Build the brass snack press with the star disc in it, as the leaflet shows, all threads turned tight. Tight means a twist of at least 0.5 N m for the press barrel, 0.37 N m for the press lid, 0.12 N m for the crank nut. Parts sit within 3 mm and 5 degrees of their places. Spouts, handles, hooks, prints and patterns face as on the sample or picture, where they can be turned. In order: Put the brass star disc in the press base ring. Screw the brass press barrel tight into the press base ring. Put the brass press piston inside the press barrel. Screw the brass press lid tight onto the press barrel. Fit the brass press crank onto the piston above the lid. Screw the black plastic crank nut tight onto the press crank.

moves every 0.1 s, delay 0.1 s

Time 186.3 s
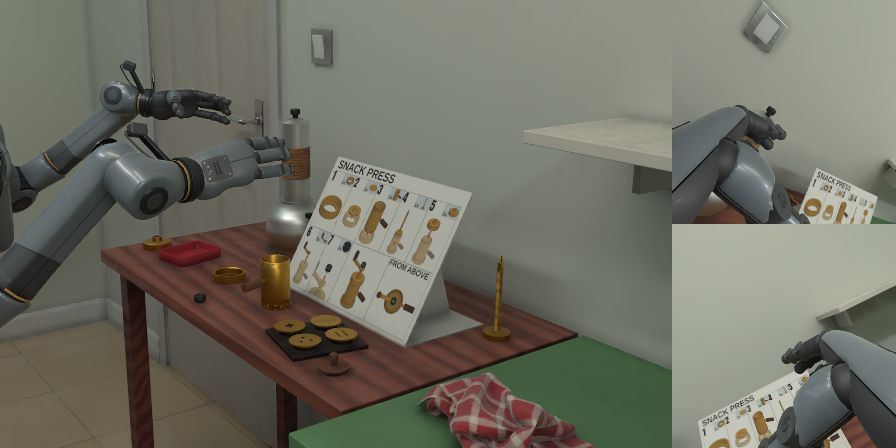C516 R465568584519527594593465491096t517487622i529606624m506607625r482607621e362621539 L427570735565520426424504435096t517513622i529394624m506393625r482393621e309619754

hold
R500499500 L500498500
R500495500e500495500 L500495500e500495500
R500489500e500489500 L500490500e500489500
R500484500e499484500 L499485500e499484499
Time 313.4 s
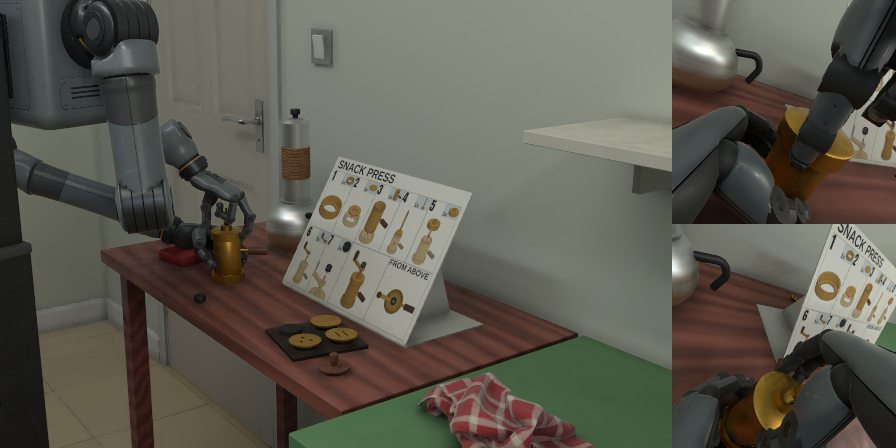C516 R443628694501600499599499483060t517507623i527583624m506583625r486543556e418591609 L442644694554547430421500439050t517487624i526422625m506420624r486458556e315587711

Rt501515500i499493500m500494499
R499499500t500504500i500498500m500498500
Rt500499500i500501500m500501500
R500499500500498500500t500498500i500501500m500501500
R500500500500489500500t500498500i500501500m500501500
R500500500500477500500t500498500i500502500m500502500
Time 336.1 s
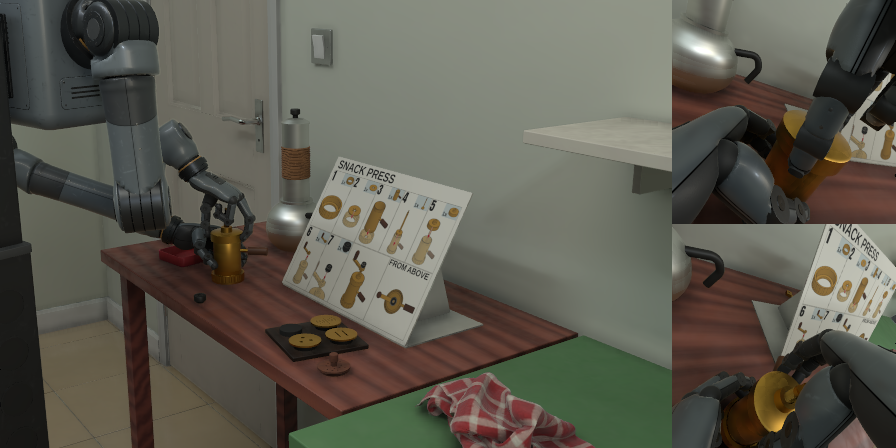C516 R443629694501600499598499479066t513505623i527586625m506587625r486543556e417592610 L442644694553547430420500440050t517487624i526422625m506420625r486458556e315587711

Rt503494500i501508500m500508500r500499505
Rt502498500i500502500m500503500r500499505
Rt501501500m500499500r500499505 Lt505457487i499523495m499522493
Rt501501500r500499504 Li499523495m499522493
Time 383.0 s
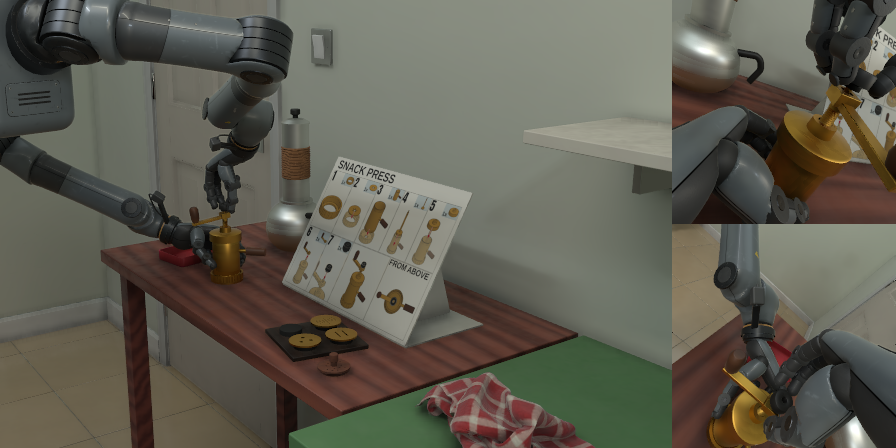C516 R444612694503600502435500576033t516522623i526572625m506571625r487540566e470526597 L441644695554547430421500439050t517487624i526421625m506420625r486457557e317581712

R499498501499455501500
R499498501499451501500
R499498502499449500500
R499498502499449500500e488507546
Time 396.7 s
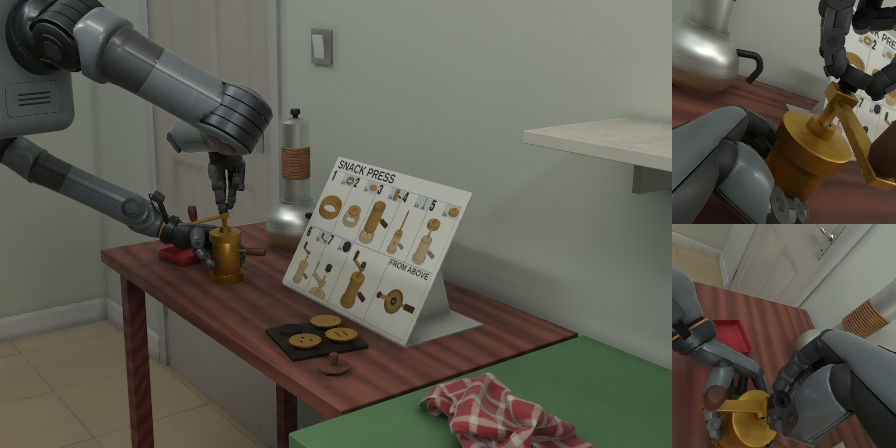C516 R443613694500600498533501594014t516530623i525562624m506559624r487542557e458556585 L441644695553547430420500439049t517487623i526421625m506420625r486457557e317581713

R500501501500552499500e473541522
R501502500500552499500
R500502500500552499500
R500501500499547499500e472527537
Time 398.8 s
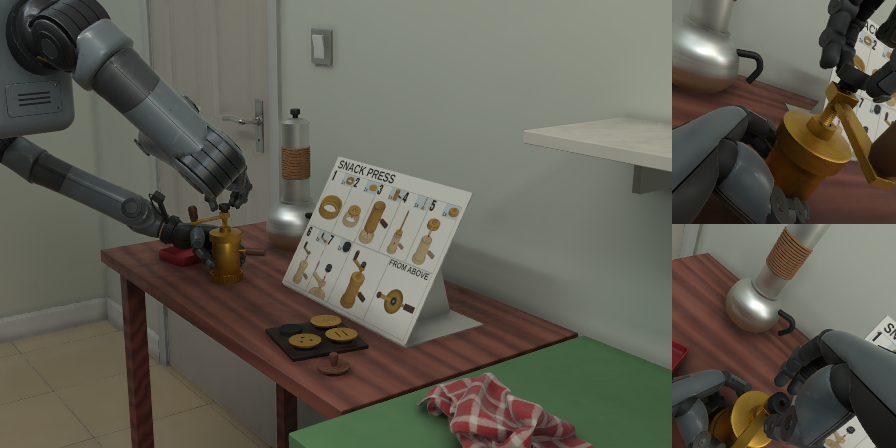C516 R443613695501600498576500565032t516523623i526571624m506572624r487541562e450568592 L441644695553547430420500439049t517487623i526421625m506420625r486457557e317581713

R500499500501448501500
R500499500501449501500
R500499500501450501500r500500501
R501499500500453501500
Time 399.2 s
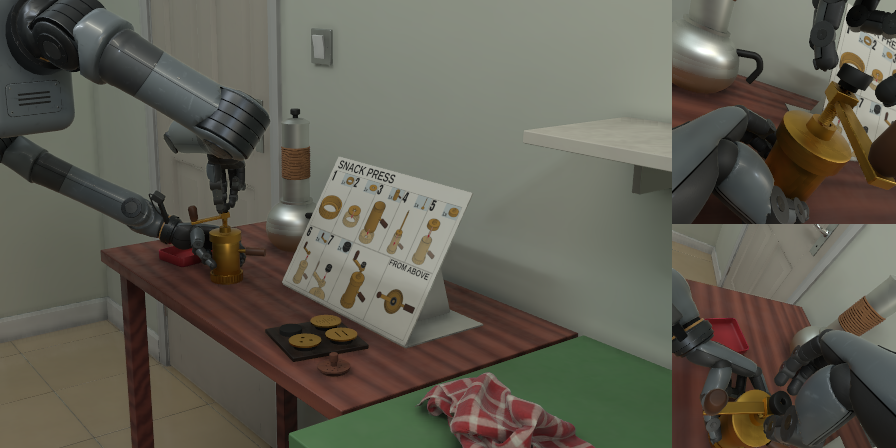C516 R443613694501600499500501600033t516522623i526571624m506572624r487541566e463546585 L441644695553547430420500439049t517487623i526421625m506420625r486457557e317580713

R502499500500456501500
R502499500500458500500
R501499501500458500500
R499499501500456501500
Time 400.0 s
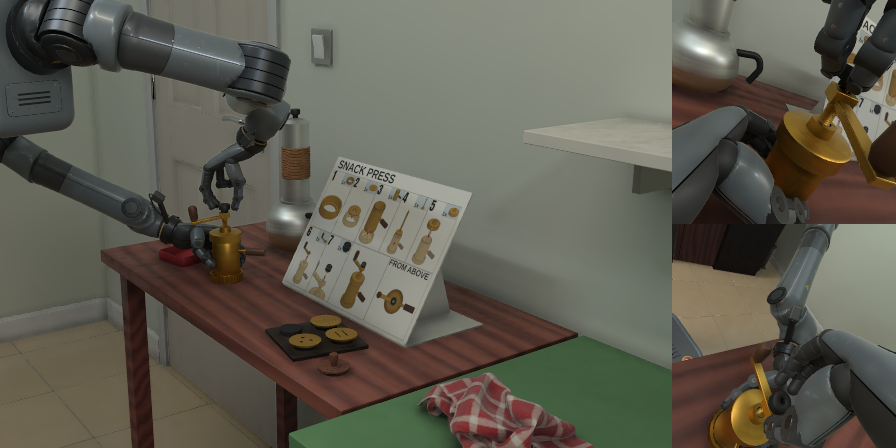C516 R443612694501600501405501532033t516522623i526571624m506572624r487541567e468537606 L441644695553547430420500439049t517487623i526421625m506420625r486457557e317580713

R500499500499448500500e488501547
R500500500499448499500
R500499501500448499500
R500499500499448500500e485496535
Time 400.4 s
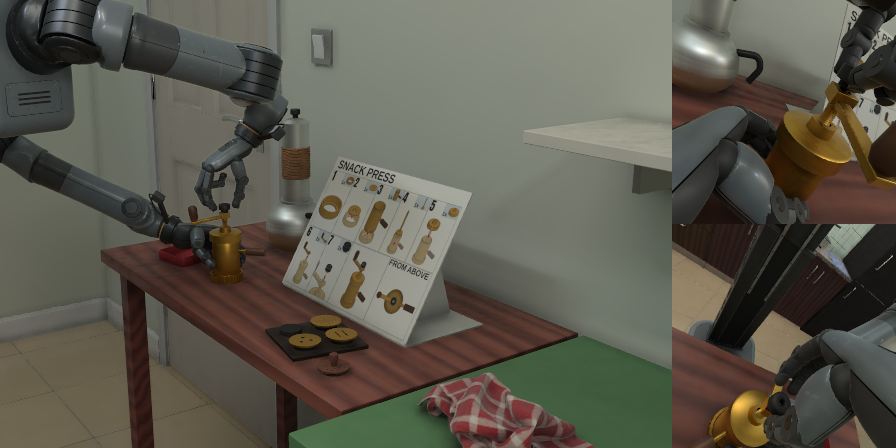C516 R443612694500600501414500450033t516522623i526571624m506572624r487541567e462538628 L441644695553547430420500439049t517487623i526421625m506420625r486457557e317580713

R501500500499448499500
R501500500499448499500e489485527
R500500500500448499500e493477523
R500499501500448499500e494475520
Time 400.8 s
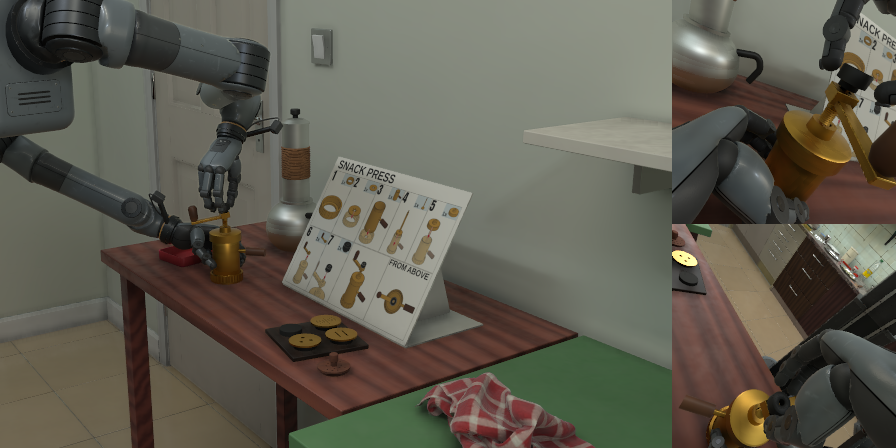C516 R443612694499600501463500407033t516522623i526571624m506572624r487541567e458535637 L441644695553547430420500439049t517487623i526421625m506420625r486457557e317580713

R501499500499456499500
R501499500499465500500
R500500500500479500500
hold
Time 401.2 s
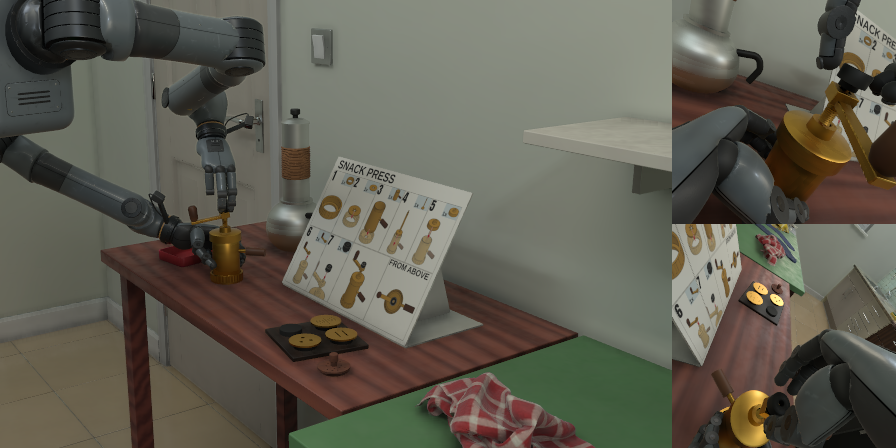C516 R443611695500600500532500405033t516522623i526571624m506572624r487541567e457527642 L441644695553547430420500439049t517487623i526421625m506420625r486457557e317580713

R500500500500499500500
hold
Rt500501500
Rt500505500i500497500m500495500
hold
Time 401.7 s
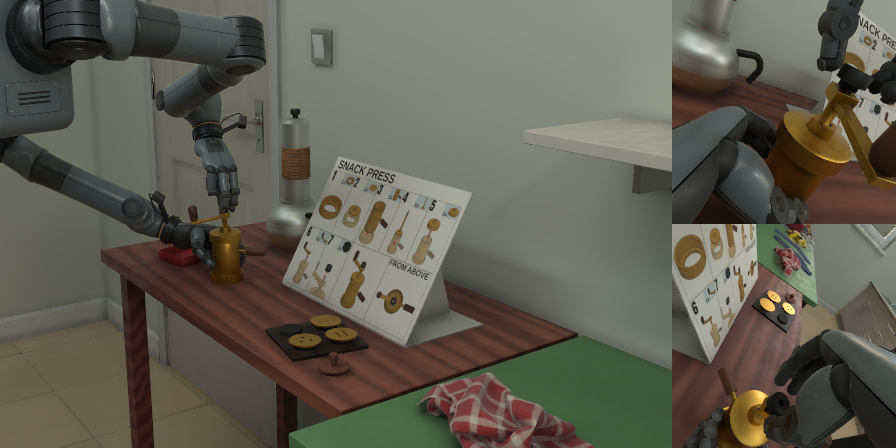C516 R443611695500600500535500406032t516523623i526571624m506572624r487541567e457527642 L441644695553547430420500439049t517487623i526421625m506420625r486457557e317580713

Rt500504500i500497500m500495500
Rt500504500i500497500m500495500
Rt500501500i500497500m500495500
R500500500t500498500i500496500m500495500
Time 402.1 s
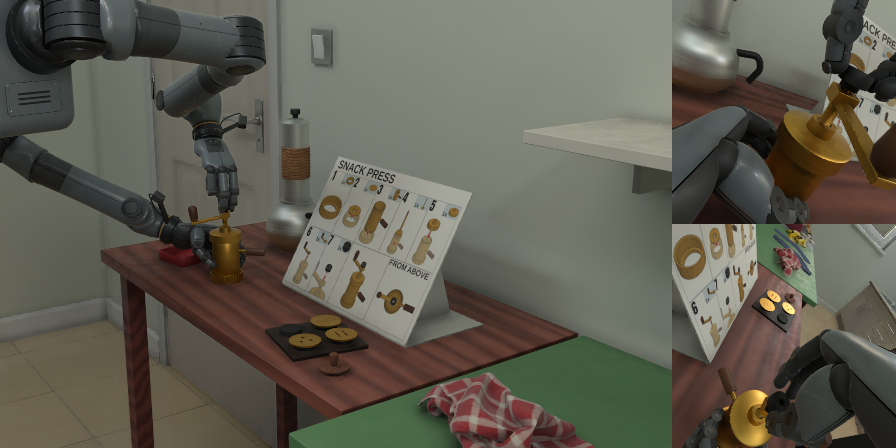C516 R443611695500600500534500406023t516527624i525568624m506566624r487541567e457527642 L441644695553547430420500439049t517487623i526421625m506420625r486457557e317580713

R500501500500508499500m500495500
R500502500500520499500i500496500m500495500e499501500
R500502500500534500500i500496500m500500499
R500501500500544500500i500496500m500501500
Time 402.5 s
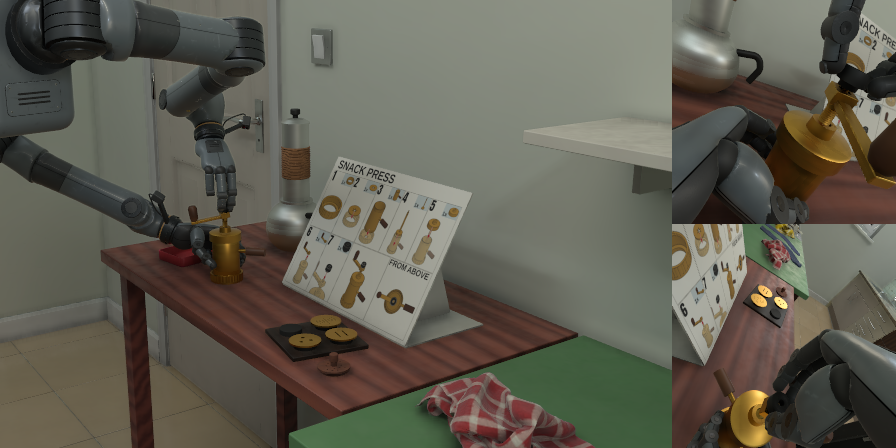C516 R443612695501600500521500402020t516525624i525563624m506560625r487541567e456528642 L441644695553547430420500439049t517487623i526421625m506420625r486457557e317580713

R500502500500550500500i500496500
R499501500501551500500t501506499i500499499m500497499r500500499e509505484
R499500499501551500500t502514497i500496498m500493497r500500497
R500500500500552501500t502520494i499493497m500490496e514501474
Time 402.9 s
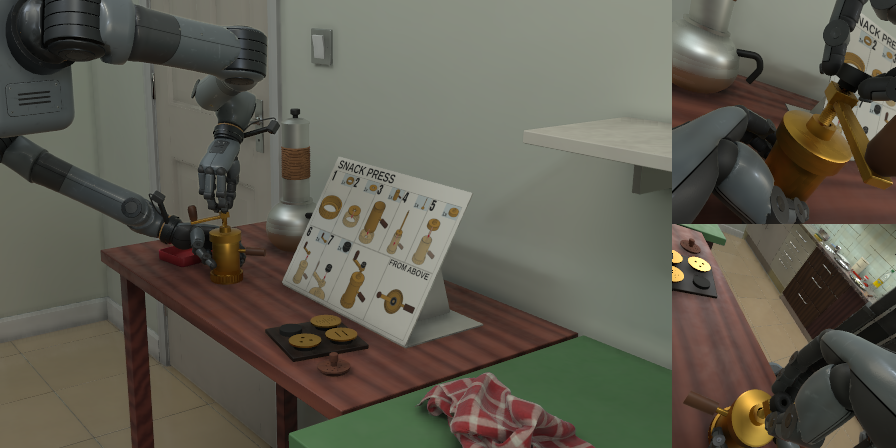C516 R443612695501600500453501412018t516526623i525560624m506561625r487541567e458531638 L441644695553547430420500439049t517487623i526421625m506420625r486457557e317580713

R500500500500552501500r500500497
R500500500500551500500i499492498m500490496r500500497
R499500499500551500500r500500497e516496459
R499500500501551500500t501517495m500489495r500500497
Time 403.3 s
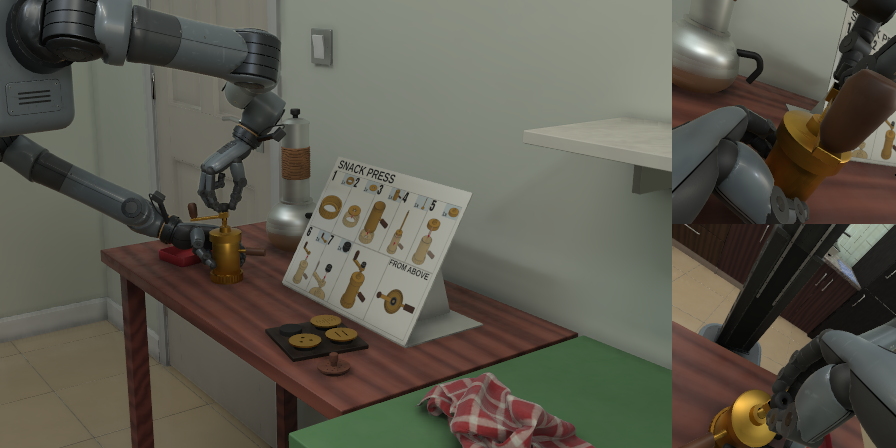C516 R443612695501600500405501469015t517529623i525560624m506561625r487541563e465532625 L441644695553547430420500439049t517487623i526421625m506420625r486457557e317580713

R500500500501552500500r500500497e512488456
R500500500500551500500
R500500500500546500500r500501498
R500500500501538500500e504479478
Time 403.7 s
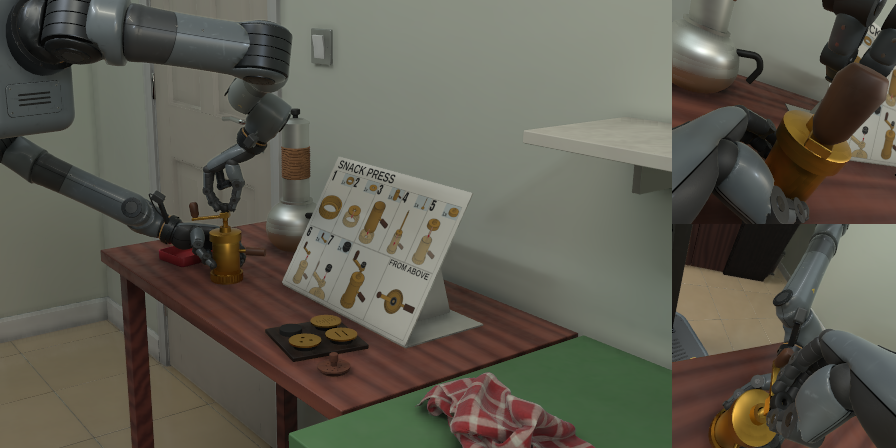C516 R443612695501600500410501544015t516529623i525560624m506561624r487541559e470528608 L441644695553547430420500439049t517487623i526421625m506420625r486457557e317581713

R500500500501533500500 Le500500499
R500501500500531500500r500501499
R499500500500529500500
R499500500500528500500
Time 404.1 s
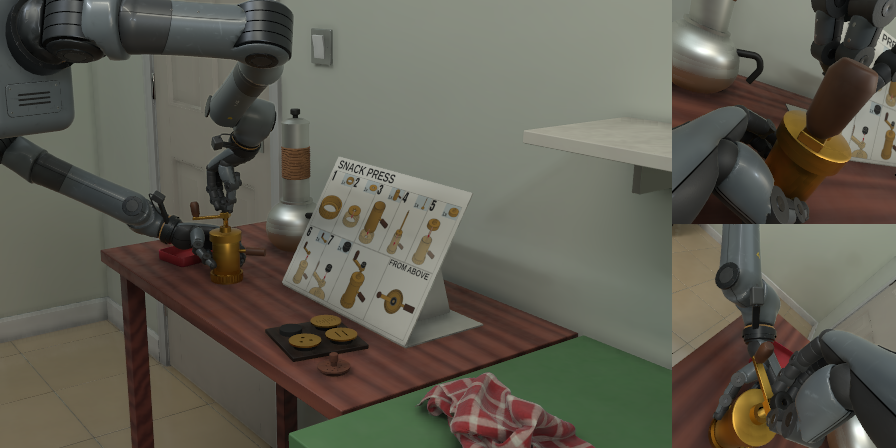C516 R443613695501600500444501583015t516529623i525560624m506560624r487542558e471520601 L441644695553547430420500439049t517487623i526421625m506420625r486457557e317581713

R499500500500529500500
R500500500500535500500
R500500501501544499500
R501500501501550499500
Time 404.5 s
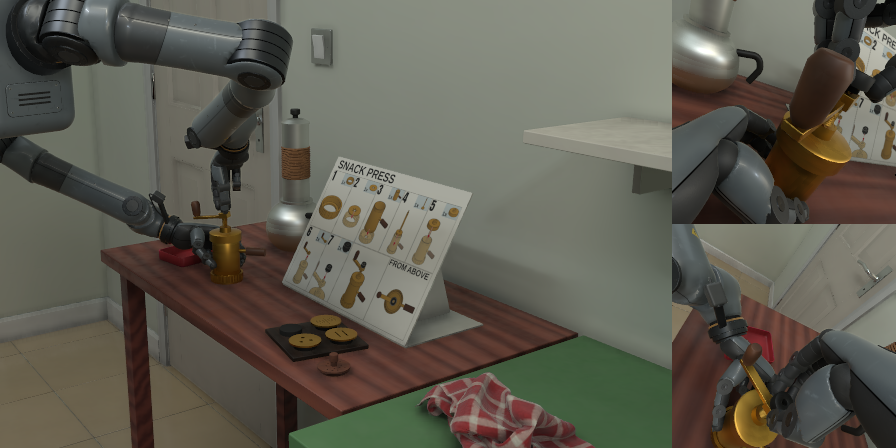C516 R443613695500600498494502600015t516529623i525559624m506560624r486542557e468535590 L441644695553547430420500439049t517487623i526421625m506420625r486457557e317581713

R501500501501552499500e487541504
R501500501500552499500
R501500501500552499500
R500500500500552500500e482536533
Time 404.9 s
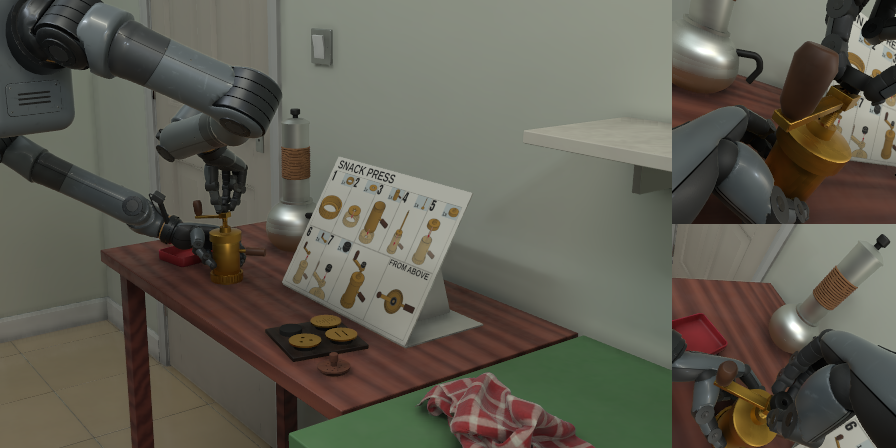C516 R443613695501600499556500583015t516529623i525559624m506561624r486542557e464548592 L441644695553547430420500439049t517487623i526421625m506420625r486457557e317580713

R500500500499552500500
R500500500499545499500
R499500500499536499500
R499500500499522500500
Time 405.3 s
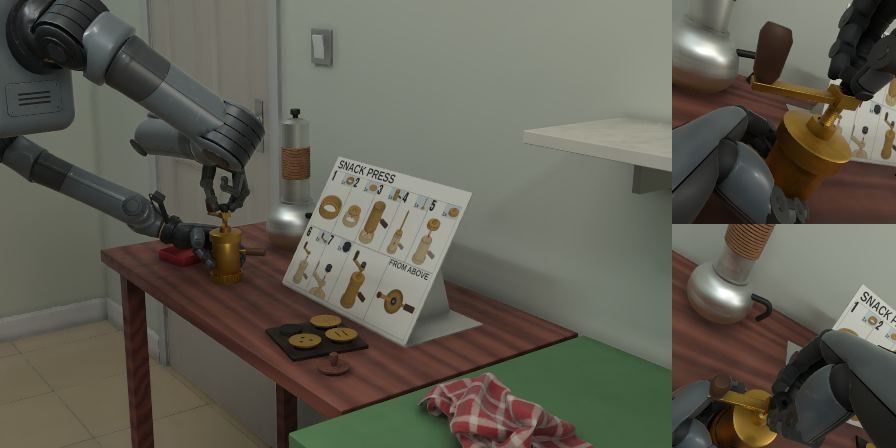C516 R443613695500600500597500524015t516529623i525559624m506561624r486542557e455563605 L441644695553547430420500439049t517487623i526421625m506420625r486457557e317580713

R499500500499509500500
hold
hold
R500498500t501512497i500495498m500493497
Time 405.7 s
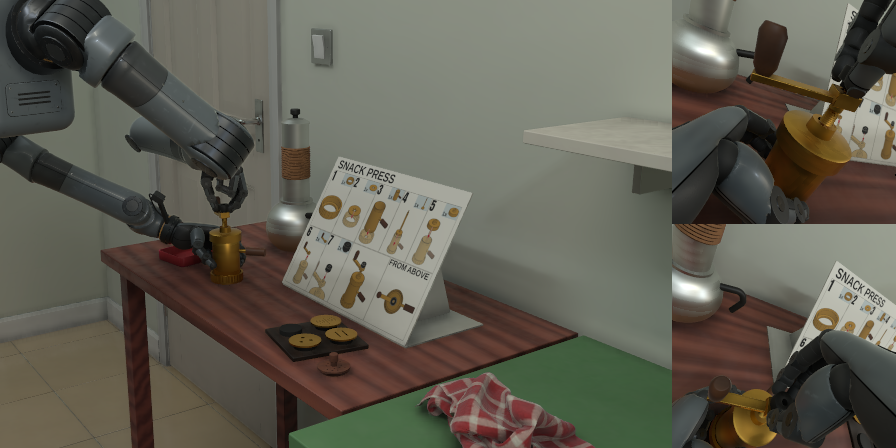C516 R443613694501600500600499504015t516529623i525559624m506561624r486542557e451566609 L441644695553547430420500439049t517487623i526421625m506420625r486457557e317580713

R500497500t500503500i500499500m500498500
R500497500t500499500i500501500m500501500
R500497500500498500500t500499500i500501500m500501500e504496500
R500498500500488500500t500499499i500502499m500502499e510490493
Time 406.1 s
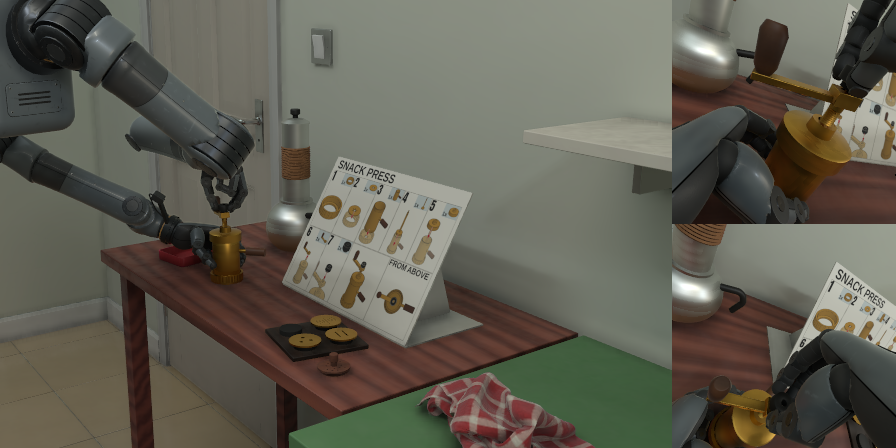C516 R443613694501600499600499504018t516527624i525560624m506562625r486542557e451566610 L441644695553547430420500439049t517487623i526421625m506420625r486457557e317580713

R500500500500476500500t500498500i500502500m500502500
R500500499500463500500t500494500i501509501m500509500r500499502
R499500499500453500500i501509501r500499505e523468466
R499500500500448500500t501497500r500498506
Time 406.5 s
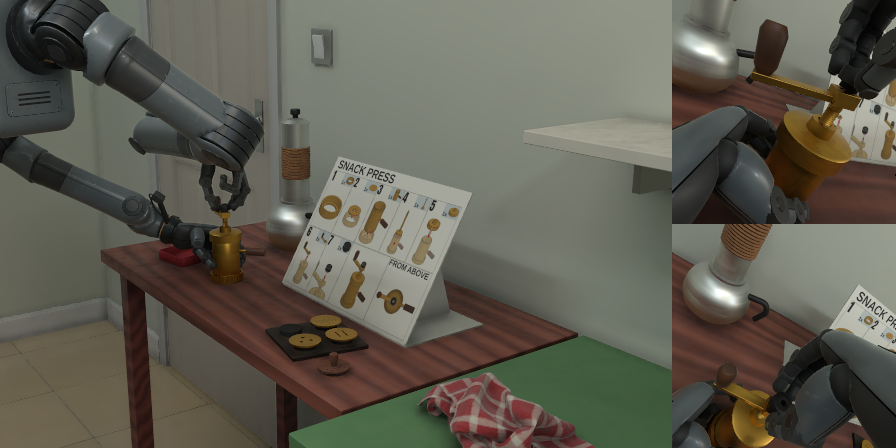C516 R443612695501600499593499537025t516524623i525565624m506566625r487542557e457560603 L441644695553547430420500439049t517487623i526421625m506420625r486457557e317581713

R500500500500447501500t501500500r500499506
R499500499500447501500r500499504
R499499500500448501500r500500503e514459485
R499500499500450501500
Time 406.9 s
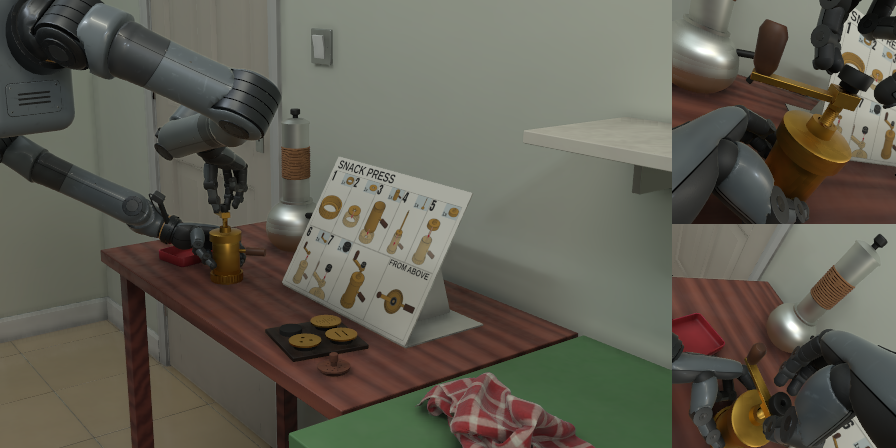C516 R443612695502600499541500591033t517522623i526571625m506572625r487540565e465545590 L441644695553547430420500439049t517487623i526421625m506420625r486457557e317580713

R500500500500452501500
R501499500501459501500
R502498501501468501500
R501499500500473501500
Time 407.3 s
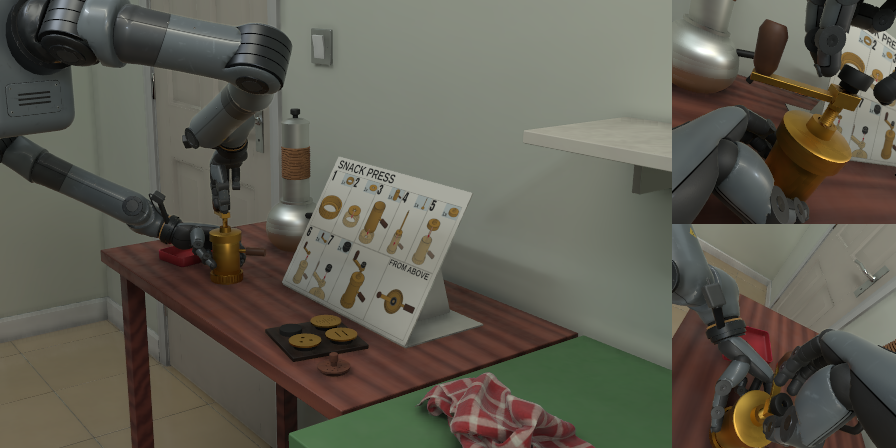C516 R443612695502600500473501596033t517522623i526571625m506572625r487540566e470527593 L441644695553547430420500439049t517487623i526421625m506420625r486457557e317580713

R501500500499473500500
R502500500499471499500
R499500500499469500500
R498499500500467501500
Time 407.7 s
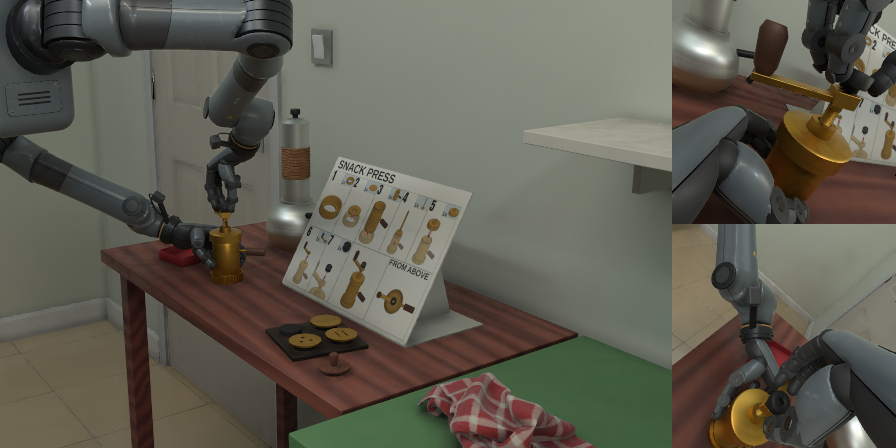C516 R444612695502600500437501578033t517522623i526571625m506572625r487540566e471517603 L441644695553547430420500439049t517487623i526421625m506420625r486457557e317580713

R499499499500461501500
R499500499499453500500
R499500500499448500500
R500500501499447500500e488511544
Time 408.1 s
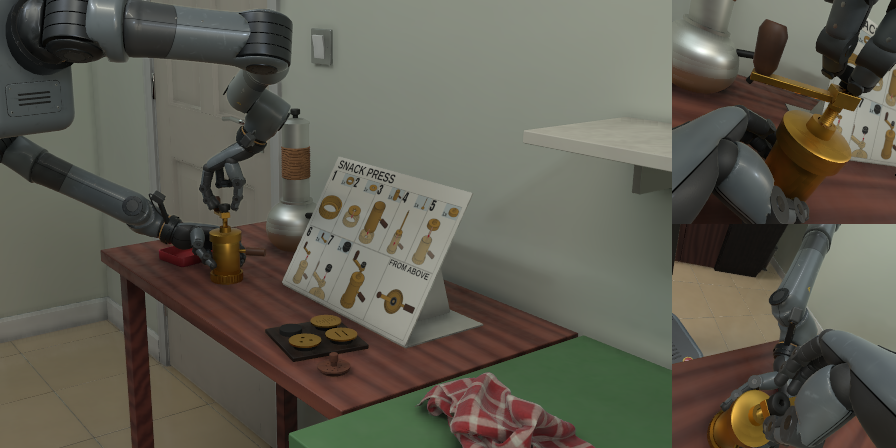C516 R443612695501600501405501531033t517522623i526571625m506572625r487540566e469525611 L441644695553547430420500439049t517487623i526421625m506420625r486457557e317580713

R501500500499448500500
R501500500499448500500
R501501499499447499500e482502539
R501500500500447499500
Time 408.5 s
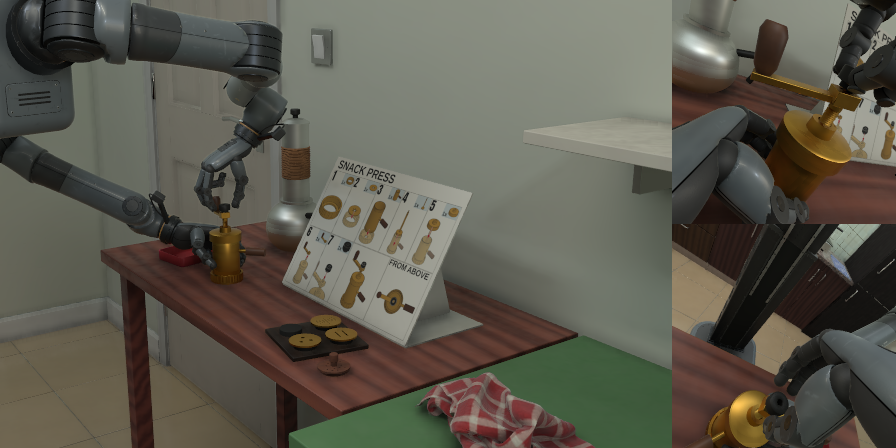C516 R442611695499600501410500456033t517522623i526571625m506572625r487540566e464529629 L441644695553547430420500439049t517487623i526421625m506420625r486457557e317581713

R501500500500447499500
R501501500500447498500e488496521
R501500500500447498500
R501500500500448499500e494491511
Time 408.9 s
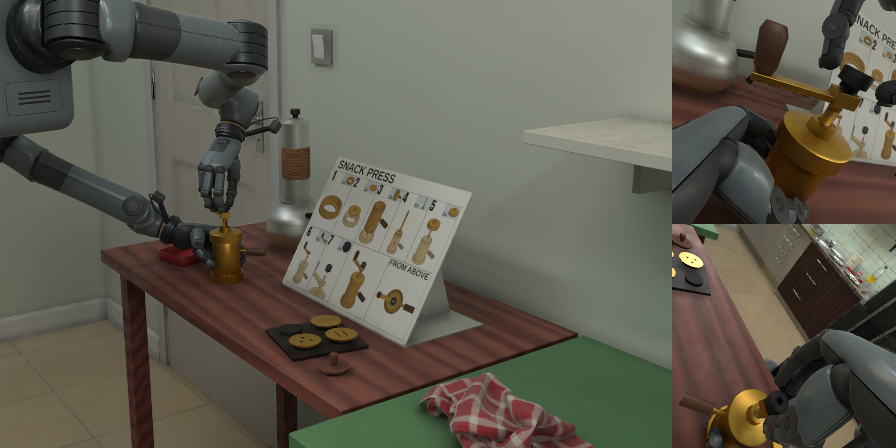C516 R442611695499600501467501406033t517522623i526571625m506572625r487540566e458528640 L441644695553547430420500439049t517487623i526421625m506420625r486457557e317580713

R501500500500455499500
R501500501500464499500
R500500500500478499500
hold
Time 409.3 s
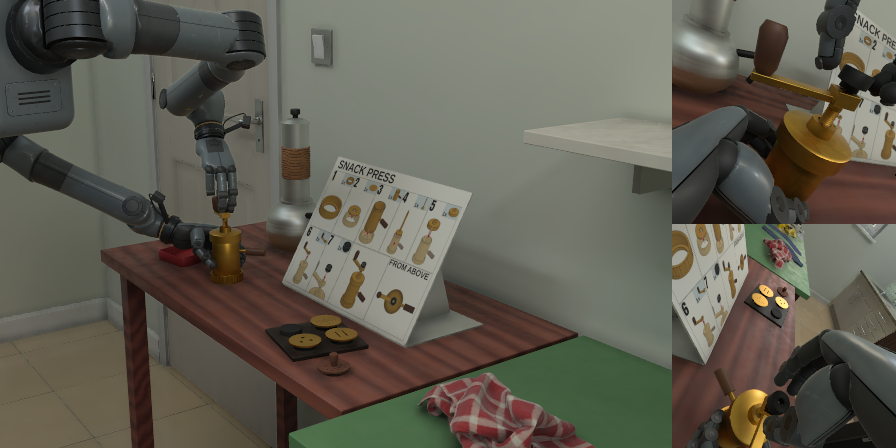C516 R443611695500600500533500405033t517522623i526571625m506572625r487540566e456525643 L441644695553547430420500439049t517487623i526421625m506420625r486457557e317580713

R500500500500499500500
hold
hold
hold
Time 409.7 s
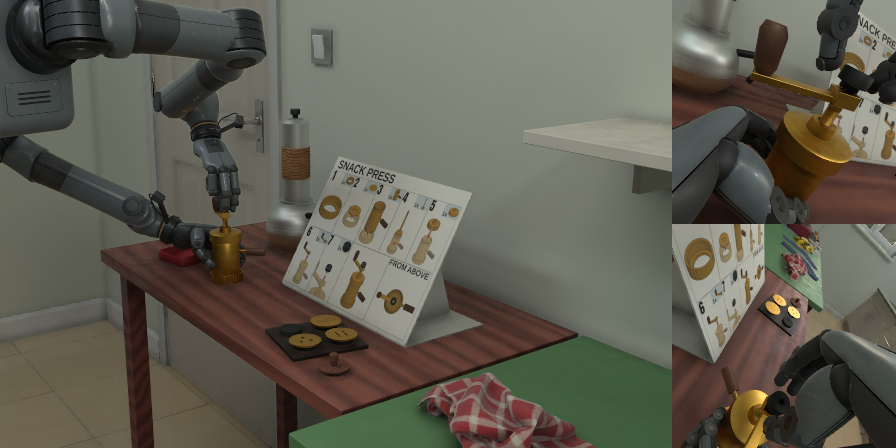C516 R443611695500600500540500408033t517522623i526571625m506572625r487540566e456525643 L441644695553547430420500439049t517487623i526421625m506420625r486457557e317580713

Ri500498500m500498500
Rt500504500i499494500m500495500
Rm500495500
Rt500504501i499494500m500494500
Rt500504501i499494500m500494500
Rt500504500i499494500m500494500
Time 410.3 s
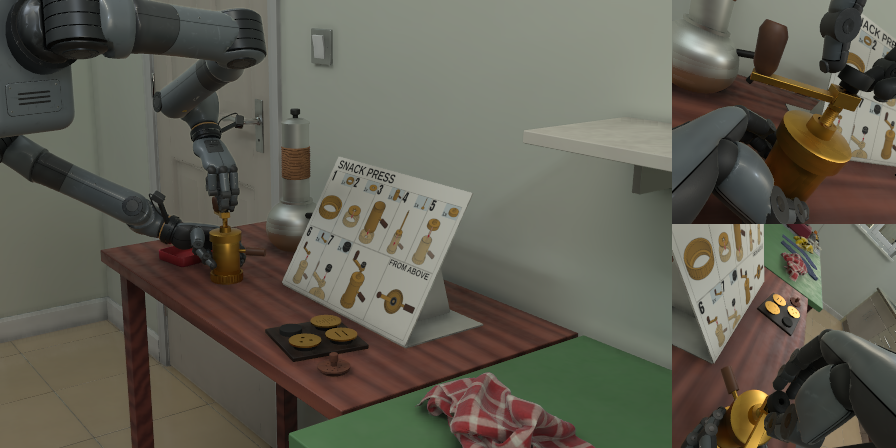C516 R443611695500600500539500408022t517526624i525564625m506565625r487540566e456525643 L441644695553547430420500439049t517487623i526421625m506420625r486457557e317580713

Rt500506500m500494500
Rt500502499i500499499m500494499
Rt500504499i500495499m500498499
Rt501517495i499490497m500494497r500500499
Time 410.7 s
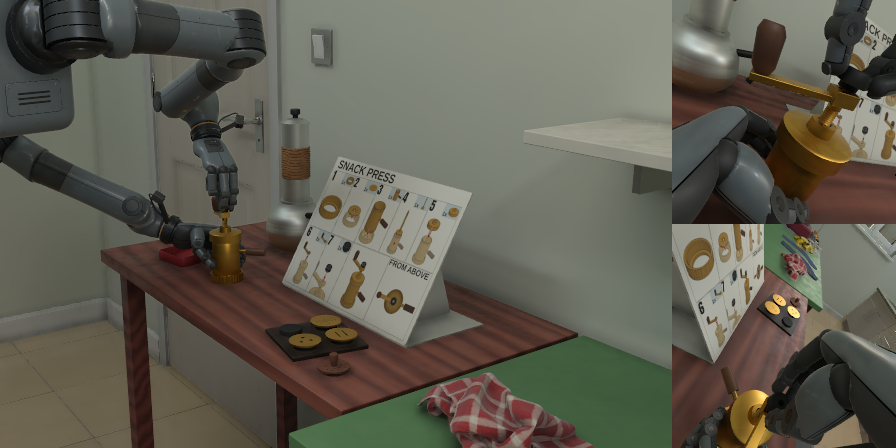C516 R443611695500600500539500408017t517527624i525562625m506559625r487540566e456525643 L441644695553547430420500439049t517487623i526421625m506420625r486457557e317580713

Rt503526491i499486495m500491495r500500497
Rt503525492m500490495
Ri499486495r500500497
Rt503524492r500500497
Rt504525491i499485495m500490495r500500497
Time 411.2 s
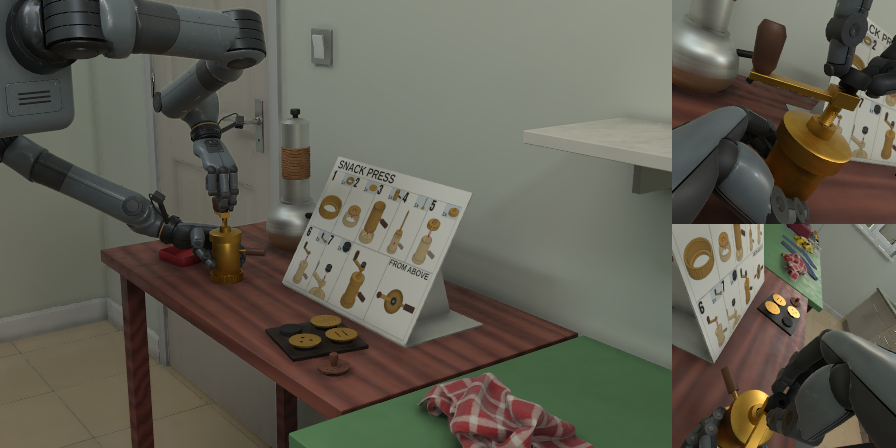C516 R443611695500600500539500408014t516529624i525561625m506559624r487540563e456525643 L441644695553547430420500439049t517487623i526421625m506420625r486457557e317580713

Rt504526491m500489495r500500497
R500500500r500500497
R500501500500508500500t504527490i499484494
R500501500500520500500r500501498
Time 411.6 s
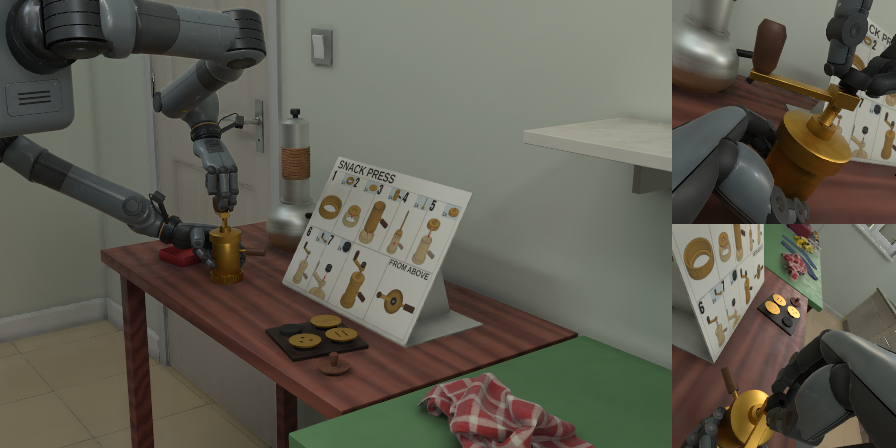C516 R443611695500600500539500408014t516529624i525561625m506559624r487540559e456525643 L441644695553547430420500439049t517487623i526421625m506420625r486457557e317580713

R500502500500534500500t504528490i499483494e499507500
R500503500500545500500t504530488i499482493m500487494r500501499
R500504500500551500500t505532487m500486493r500501499
R500504499500552501500r500501499e508507486
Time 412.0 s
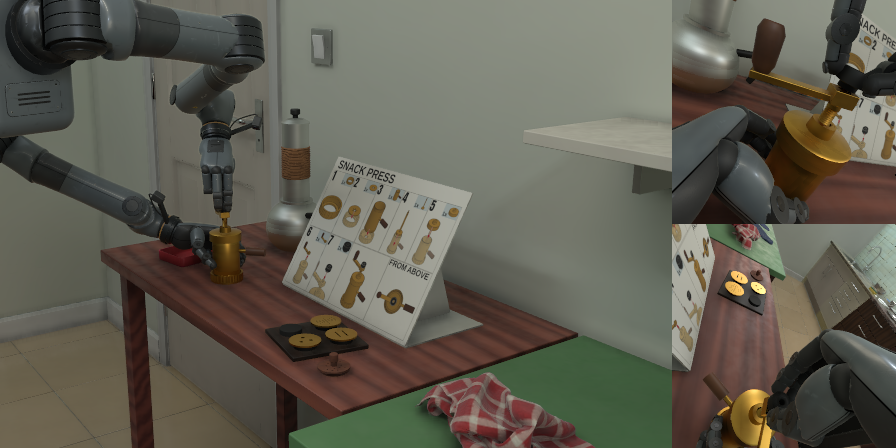C516 R443612695501600500495501400014t516530624i525561625m506559624r487541557e456528643 L441644695553547430420500439049t517487623i526421625m506420625r486457557e317580713

R500504499500553501500i498481492e511504482
R500505499500553500500r500501500e514505475 Lt506457487m500523493
R500505499500553500500e516504469
R500504499501553501500e518500462
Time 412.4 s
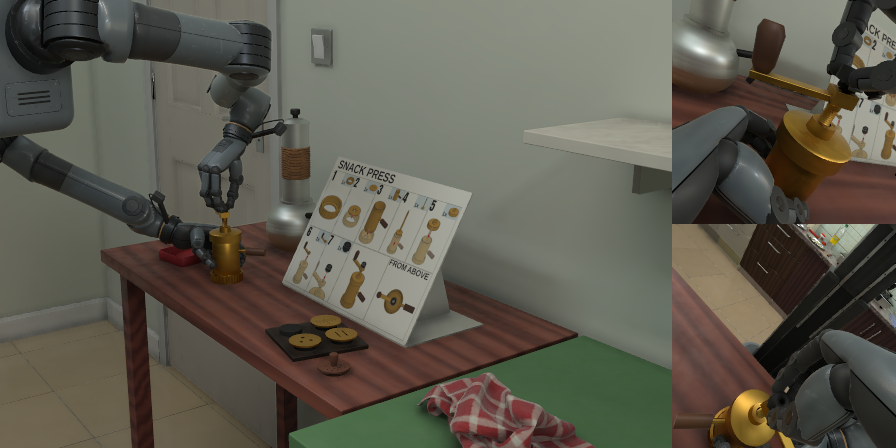C516 R443612695501600500426501432013t516530623i525561625m506559624r486543556e461529635 L441644695553547430420500439049t517487623i526421625m506420625r486457557e317580713

R500504499501553501500e517497459
R500504499500552500500e514496459
R500505500500552500500e511492459
R500505500501553500500e509488461
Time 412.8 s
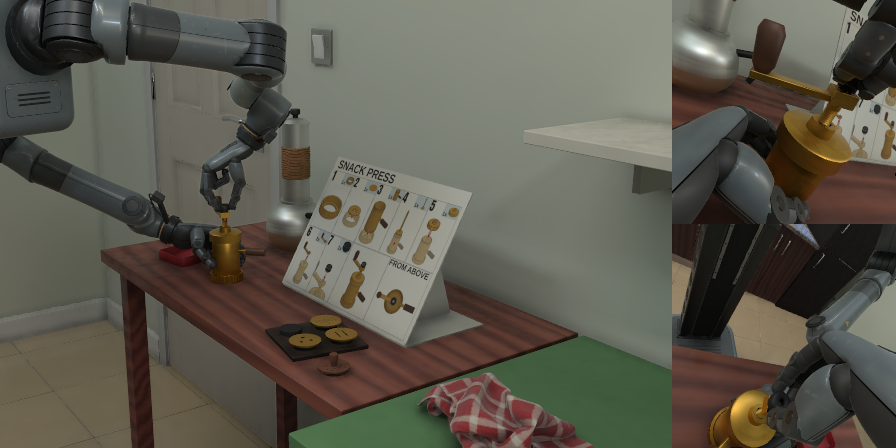C516 R443612695501600500401501513013t516530624i525561625m506558624r486543557e469526614 L441644695553547430420500440049t517487623i526421625m506420625r486457557e317580714

R500505499501547500500e506485468
R500505499501538500500e504482479 Le497504496
R501505499500533500500e502479490
R501505499500531500500e501483491
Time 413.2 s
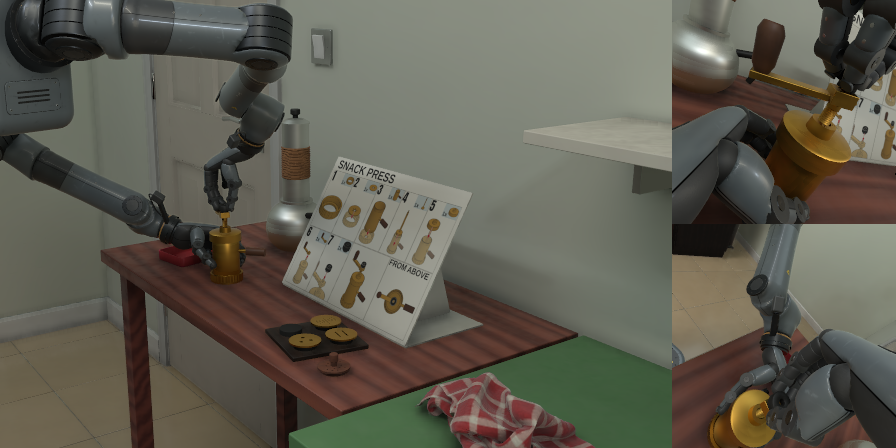C516 R443612695502600500424501565013t517530624i525560625m506558624r486543557e471520605 L441644695553547430420500439049t517487623i526421625m506420625r486457557e318580714

R500505499500528501500e500499486
R498505498501526501500m500488494e499520477 Le499500499
R499505498501525500500e497535473
R499505499500529500500e494541473
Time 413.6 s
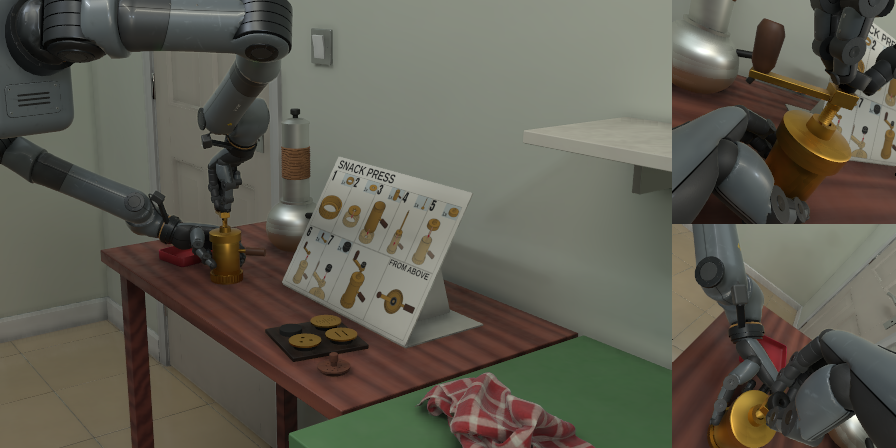C516 R443612695501600500462500592013t517529624i525560625m506558624r486543557e470523596 L441644695553547430420500440049t517487623i526421625m506420625r486457557e317580713

R500505499500537500500e490547476
R500505499500545499500e488547482
R500504499501550499500e486547494
R500504500501553499500e485545507 Le500501499
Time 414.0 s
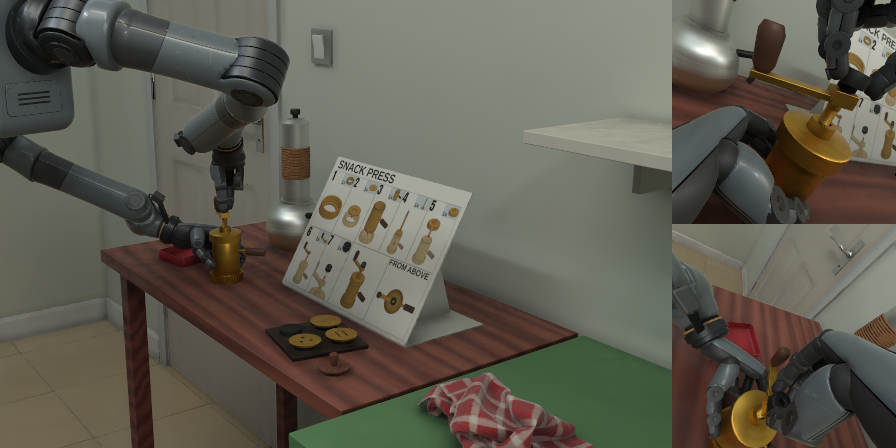C516 R443612695501600499509501600013t517529624i525560625m506558624r486543557e468536590 L441644695553547430420500440049t517487623i526421625m506420625r486457557e317580713

R500504500500553500500e484543519
R500504500500553500500e482540528 Le501499500
R500504499500553499500e479538535
R500505499499551499500e479530538 Le500500500
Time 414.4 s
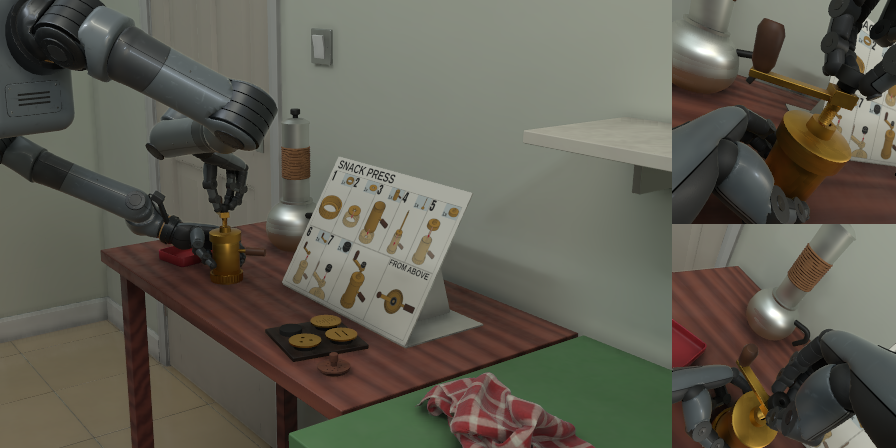C516 R443613695500600500576500565013t517529624i525560625m506558624r486543557e461553596 L441644695553547430420500439049t517487623i526421625m506420625r486457557e317581713

R500504499499542499500e481523534
R500504500499531499500e483517524 Le500500500
R499504499499516500500 Le500500500
R499504499499505500500
